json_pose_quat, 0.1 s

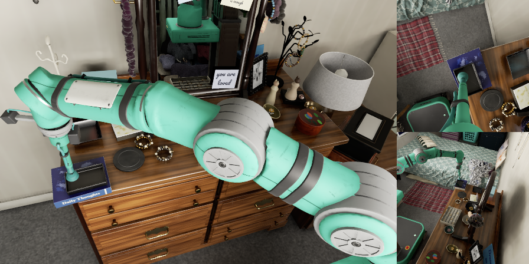R 640 -531 80, 6 -8 -99, -12 -99 8, 40. Camera 505 -9 739, -28 -65 -71, -95 31 9
{"arm": {"position": [0.640, -0.531, 0.080], "rotation": [0.041, 0.997, -0.061, 0.032], "gripper": 0.040}}

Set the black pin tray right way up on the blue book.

{"arm": {"position": [0.637, -0.528, 0.096], "rotation": [0.057, 0.995, -0.061, 0.054]}}
